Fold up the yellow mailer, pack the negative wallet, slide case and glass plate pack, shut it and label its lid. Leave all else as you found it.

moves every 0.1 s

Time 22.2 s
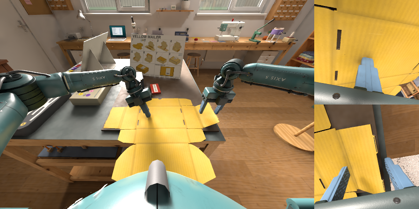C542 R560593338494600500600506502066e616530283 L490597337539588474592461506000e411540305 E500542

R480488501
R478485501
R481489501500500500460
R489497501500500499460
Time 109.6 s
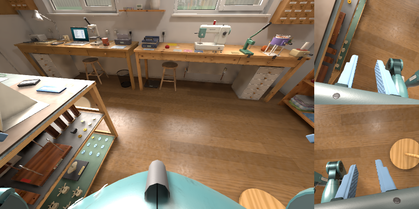C542 R608565287500596527600500500033e629558210 L390565287500596528600500499033e367553212 E500542

B559484558
B563483561
B565482563
B567482565
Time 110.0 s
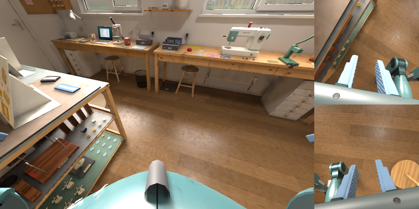C542 R608565287500596527600500500033e629558209 L390565287500596528600500499033e367553212 E500542

B568482566
B569482568
B569482567
B569481567
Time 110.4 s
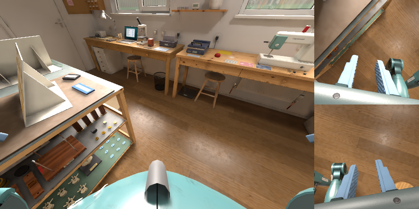C542 R608565287500596527600500500033e629558209 L390565287500596528600500499033e367553212 E500542

B568481565
B566482564
B563483562
B560484559
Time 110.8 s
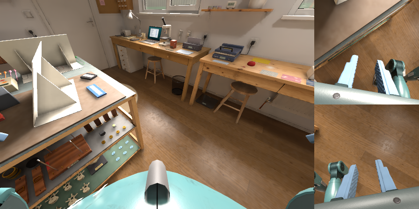C542 R608565287500596527600500500033e629558209 L390565287500596528600500499033e367553212 E500542

B557484555
B552485551
B548486547
B543487543
